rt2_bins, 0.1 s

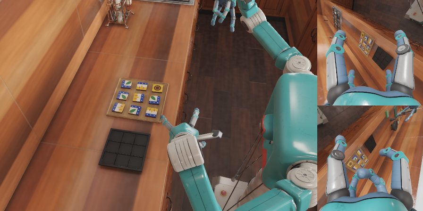R 420 -256 423, 20 76 -62, 90 11 43, 43, tips 0 -74 123, 36 0 124, 0 -17 79, -36 0 124. L 444 266 375, 14 -73 -67, -92 16 -37, 126, tips 0 73 123, 73 0 123, 0 -73 123, -73 0 123. Base. Camera 388 745 1076, 17 -61 -77, -96 -26 0

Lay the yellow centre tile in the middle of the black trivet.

0 129 128 128 128 128 128 168 128 128 128 128 128 128 128 128 128 128 128 128 129 128 128 128 128 128 0 128 128 128 128 128 128 128 128 128 128 128 128 128 128 129
